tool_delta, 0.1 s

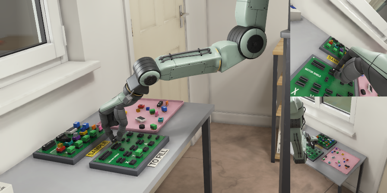R -144 514 1141, -3 100 2, -87 -4 50, 0, tips 19 43 148, 22 68 150, 8 54 76, -13 51 68. Camera 576, -3 32 95, 100 9 0

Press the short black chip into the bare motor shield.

R502500505500501500500t504515495i502485495m500500500r500499501
